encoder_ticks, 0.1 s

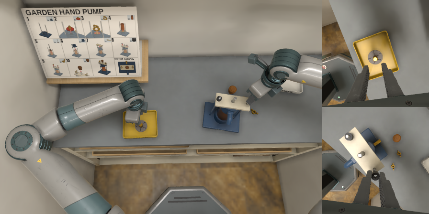R joints 122 38 -110 109 -67 83 31, 550 -190 1058, 0 -1 -100, 57 -82 0, 19. L joints 97 51 -95 118 94 -88 -33, 530 253 936, 0 0 -100, 98 -18 0, 32. Torso joints 654. Base. Camera 208 165 1916, 35 -1 -94, -2 -100 0
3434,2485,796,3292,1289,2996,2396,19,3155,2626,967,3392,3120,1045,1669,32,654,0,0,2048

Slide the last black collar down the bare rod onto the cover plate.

3431,2478,799,3288,1289,2993,2396,8,3155,2626,967,3393,3120,1045,1670,32,654,0,0,2048
